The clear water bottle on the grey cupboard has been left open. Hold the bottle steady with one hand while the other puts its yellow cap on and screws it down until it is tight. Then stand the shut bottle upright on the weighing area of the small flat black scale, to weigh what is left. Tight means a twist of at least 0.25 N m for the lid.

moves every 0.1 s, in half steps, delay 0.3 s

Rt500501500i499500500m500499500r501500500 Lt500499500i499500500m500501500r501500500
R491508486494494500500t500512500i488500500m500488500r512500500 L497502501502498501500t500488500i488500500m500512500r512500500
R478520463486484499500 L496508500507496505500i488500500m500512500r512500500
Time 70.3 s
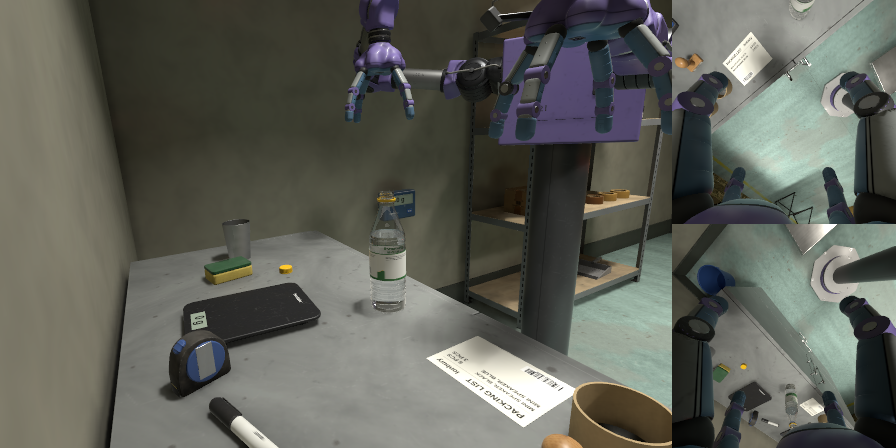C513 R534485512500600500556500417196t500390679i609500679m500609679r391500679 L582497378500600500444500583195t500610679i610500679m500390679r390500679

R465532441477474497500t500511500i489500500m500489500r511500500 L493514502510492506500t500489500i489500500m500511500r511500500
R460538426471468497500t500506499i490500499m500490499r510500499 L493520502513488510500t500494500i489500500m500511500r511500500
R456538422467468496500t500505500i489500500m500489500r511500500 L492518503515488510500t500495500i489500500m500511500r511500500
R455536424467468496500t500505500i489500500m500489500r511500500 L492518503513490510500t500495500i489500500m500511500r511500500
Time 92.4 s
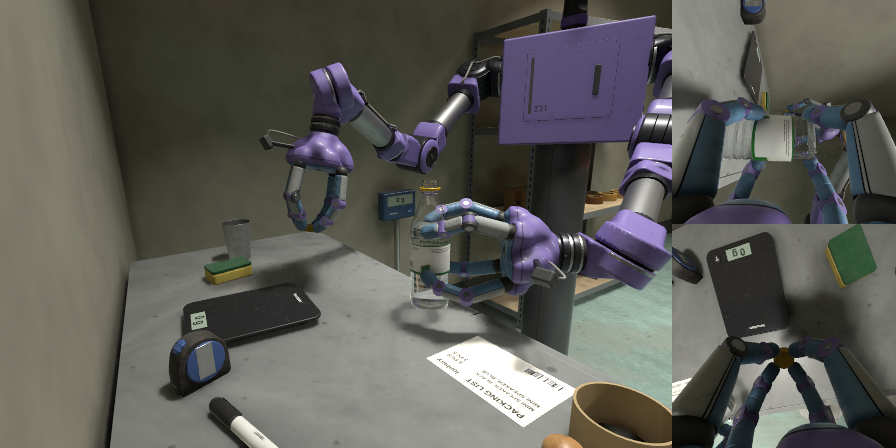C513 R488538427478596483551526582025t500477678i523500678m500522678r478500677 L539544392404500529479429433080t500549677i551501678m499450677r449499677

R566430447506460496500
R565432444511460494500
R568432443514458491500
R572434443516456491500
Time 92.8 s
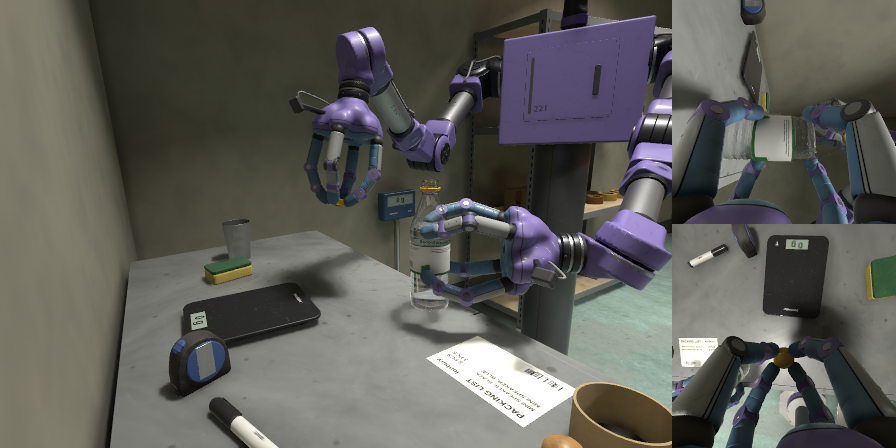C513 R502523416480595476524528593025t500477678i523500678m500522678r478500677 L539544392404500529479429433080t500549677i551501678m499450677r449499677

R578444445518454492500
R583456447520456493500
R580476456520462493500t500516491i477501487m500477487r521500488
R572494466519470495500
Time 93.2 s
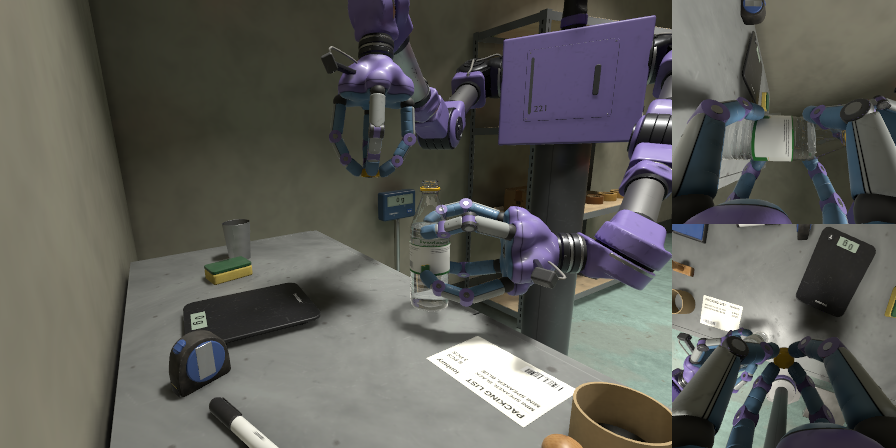C513 R520508403494599484490515598025t500477678i523500678m500522678r478500677 L539544392404500529479429433080t500549677i551501678m499450677r449499677

R554508478516478498500 Lr521514492
R536510486512488498500
R517508494505494498500
hold
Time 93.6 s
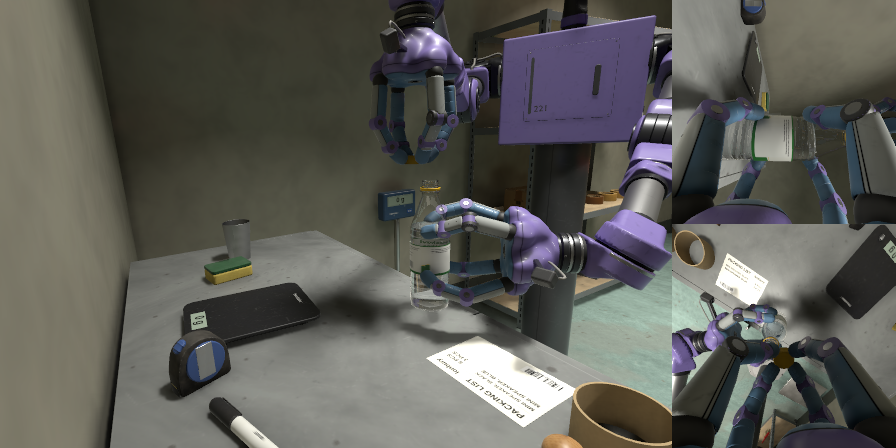C513 R535506396499600497468502595025t500477678i523500678m500522678r478500677 L539544392404500529479429432080t500549677i551501678m499450677r449499677

R500500500500500500500
hold
hold
R502508494
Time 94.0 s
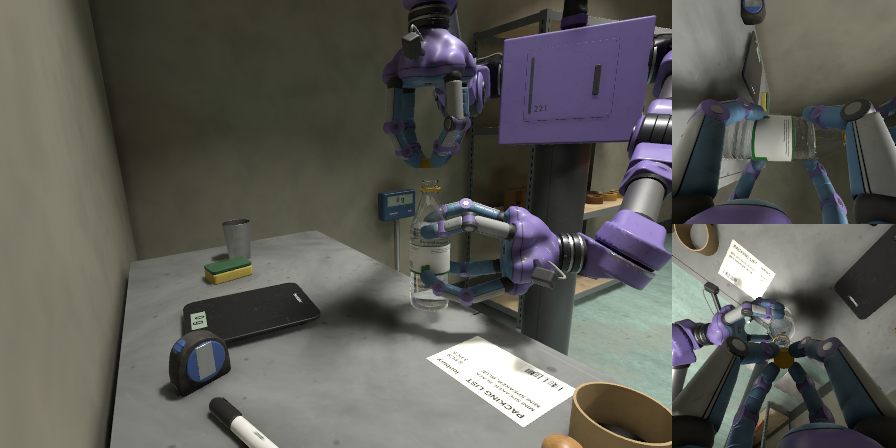C513 R537507395500600500465500594025t500477678i523500678m500522678r478500677 L539544392404500529479429433080t500549677i551501678m499450677r449499677

R503516486
R503518488
R500516494
R501514498
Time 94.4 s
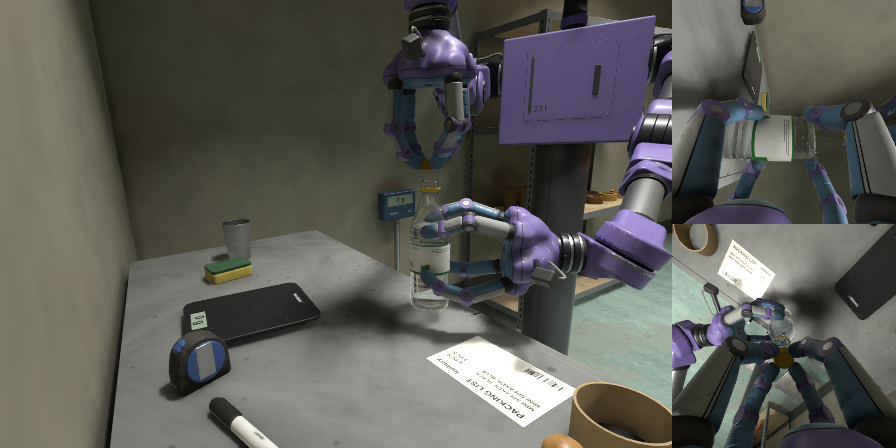C513 R538508394500600500466500594025t500477678i523500678m500522678r478500677 L539544392404500529479429433080t500549677i551501678m499450677r449499677

R500512500
R500510500
R500510500 Li476487491m514521492r520515493
R500510500
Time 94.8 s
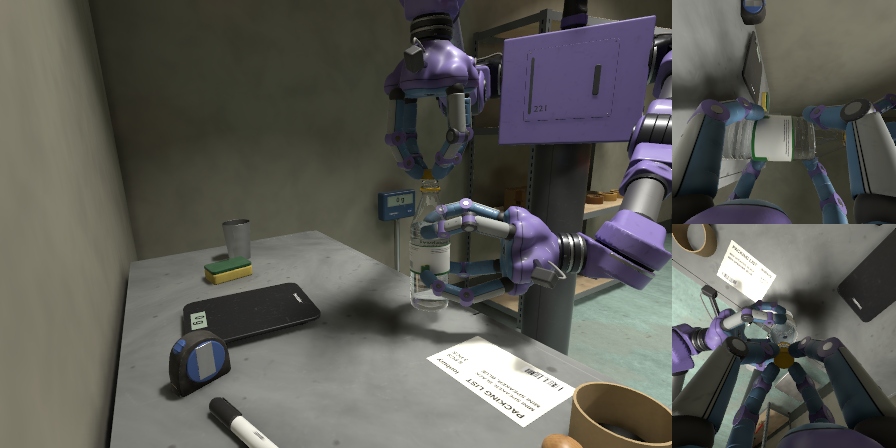C513 R538511393500600500466500594025t500477678i523500678m500522678r478500677 L539544392404500529479429433080t500549677i551501678m499450677r449499677

R500512500
hold
hold
Rt500516490i477502487m499477487r520498489
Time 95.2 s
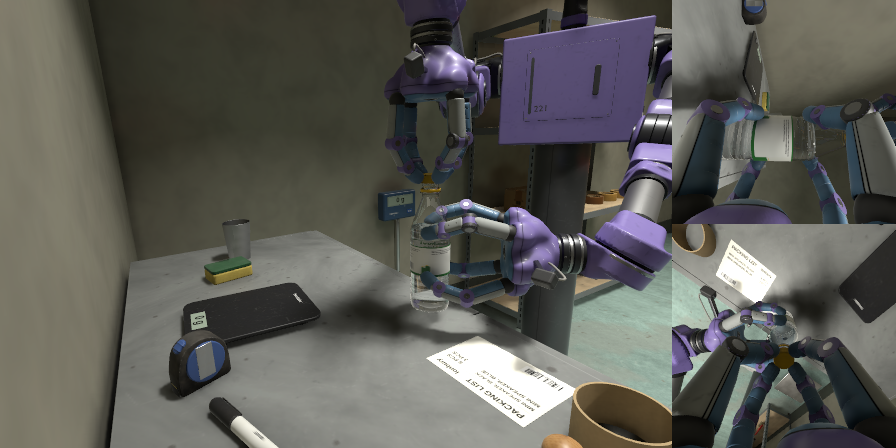C513 R538513393500600500466500594025t500478678i523500678m501522678r478500677 L539545392404500529479429432080t500549677i552500678m500450677r450499677

hold
hold
R501502503
R502498505
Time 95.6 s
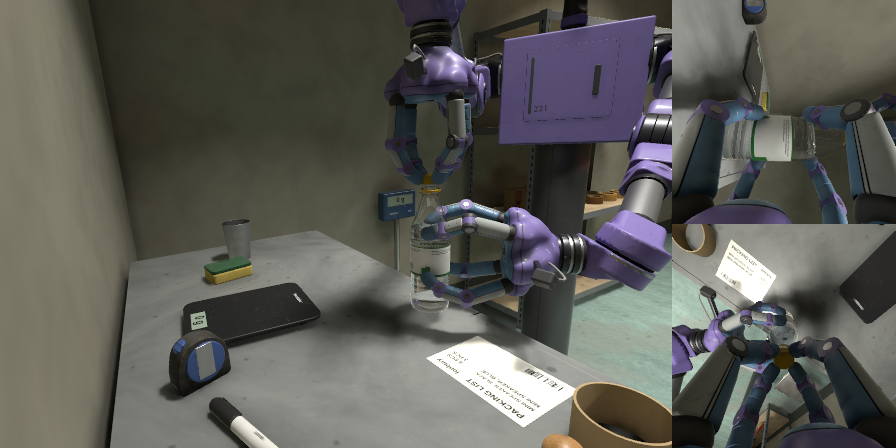C513 R538513393500600500465500594025t500478677i523500678m500522678r478500677 L539544392404500529479429432080t500549677i552500678m500450677r450499677

hold
R503504503
hold
R502506501
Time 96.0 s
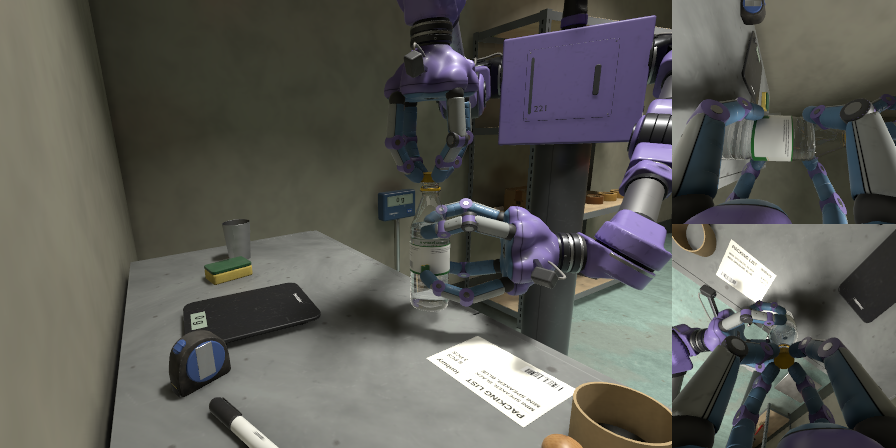C513 R538512393500600500466500594025t500478677i523501678m500522678r478499677 L539544392404500529479429433079t500549677i552500678m500450677r450499677

R498506499
R498508499t500516491i477500487m501476486r521500489
R500504500
hold
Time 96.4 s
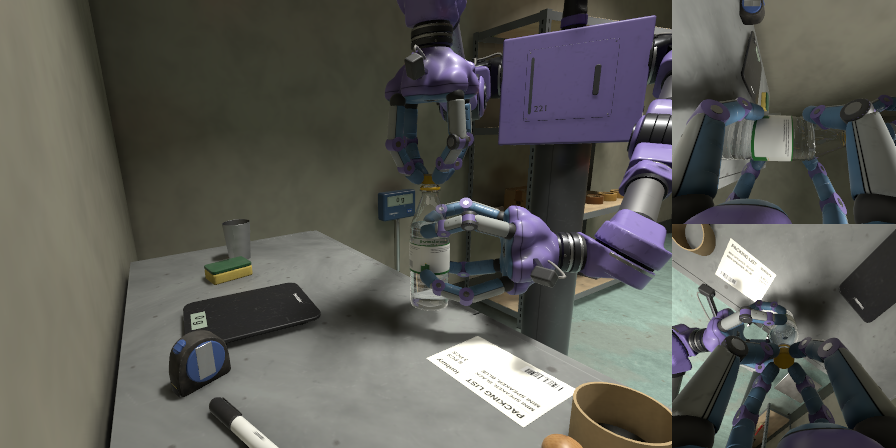C513 R538513393500600500466500594025t500478677i522501678m500522678r478499677 L539544392404500529479429433080t500549677i552500678m500450677r450499677

hold
R500502500
hold
hold
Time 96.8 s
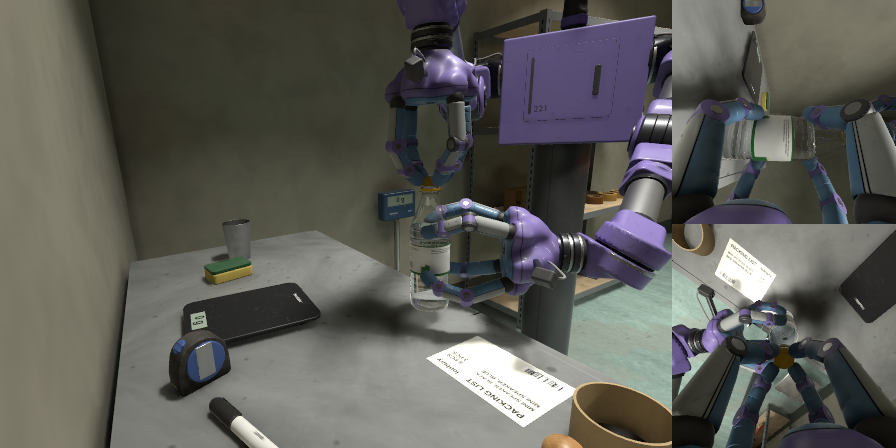C513 R538514393500600500466500594025t500478677i522501677m500522678r477499678 L539544392404500529479429433080t500549677i552500678m500450677r450499677

R500502500500540500500
R500504500500580500500i478499487r521501488
R500504500500598500500
R500504500500598500500
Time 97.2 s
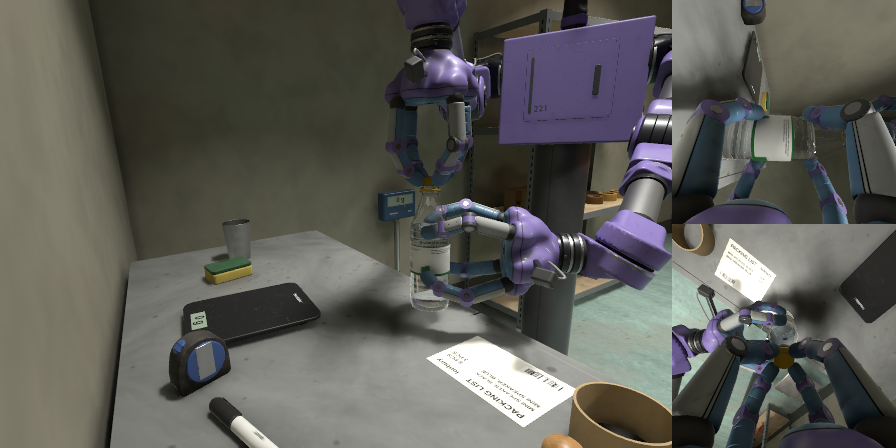C513 R538514393500600500475500597025t500478677i522500677m500522678r478499678 L539544392404500529479429433080t500549677i552500678m500450677r450499677

R500502500500598500500
R501502503500600500500
R501502503500600500500
R500504500500600500500
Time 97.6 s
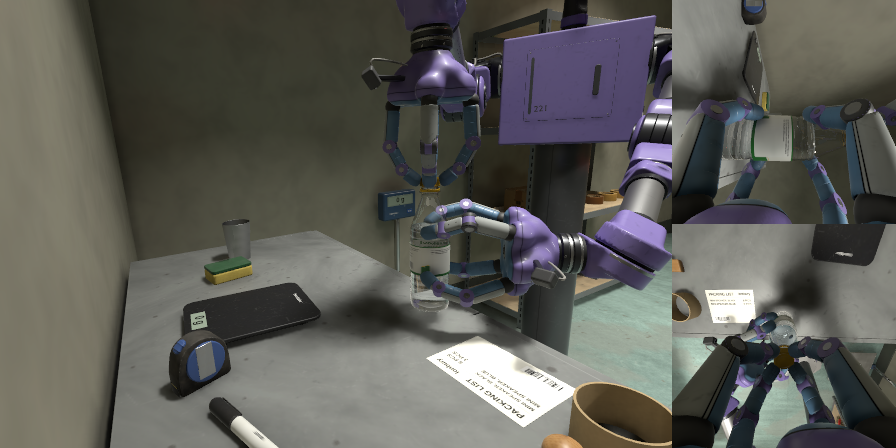C513 R538514393500600500536500593025t500478677i522500678m501522678r478500677 L539544392404501529479429432080t500549677i552500678m500450677r450499677

R500504500500600500500
R500504500500598500500
R500502500500598500500
R500502500501600498500 Lm513521492r519514494
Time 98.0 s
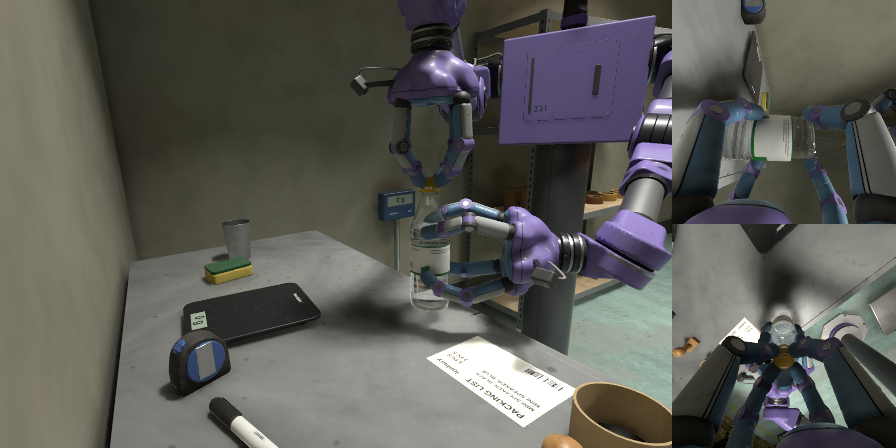C513 R538514393500600500593500537025t500478677i522499678m501522678r478500677 L539544392404500529479429433080t500549677i552500678m500450677r450499677

R501504503501600498500i477501487m499476486r521499489
R499504502500598500500
R500504500502598501500
R500502500502600501500
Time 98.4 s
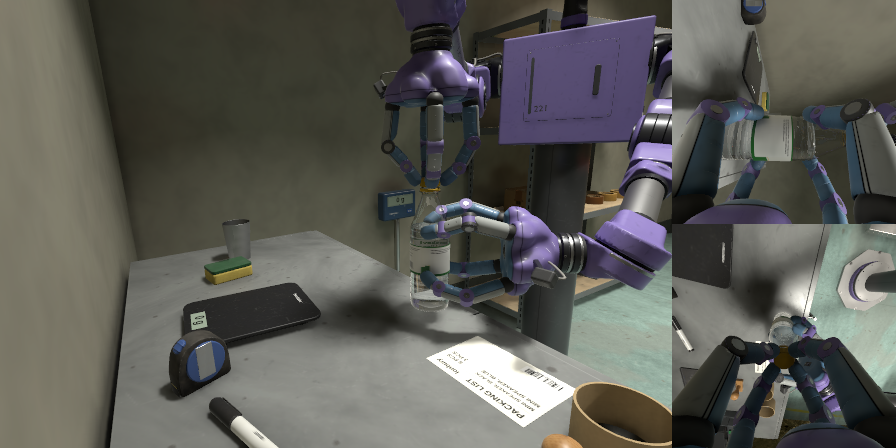C513 R538514393500600500597500476025t500478677i522499678m501522678r478500677 L539544392404500529479429432080t500549677i552500678m500450677r450499677

R502502501500600500500
R501504503500598500500
R500504500501598498500
R500504500501600498500
